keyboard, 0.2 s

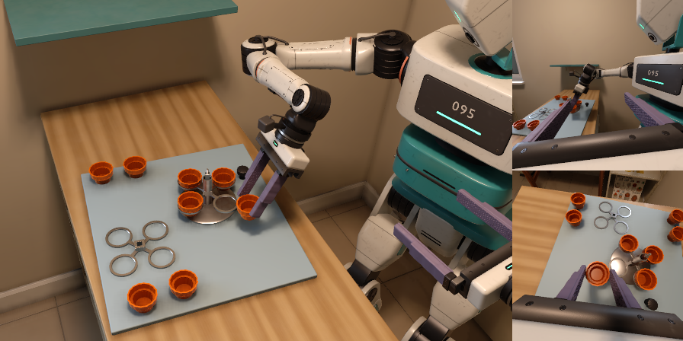R 31 800 813, -42 89 -20, -42 1 91, 56. L 331 618 613, -49 7 87, 86 -14 49, 128. Camera 901, 4 66 75, 100 -5 0

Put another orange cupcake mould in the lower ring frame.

R> a31 r1 w25 e6 x3
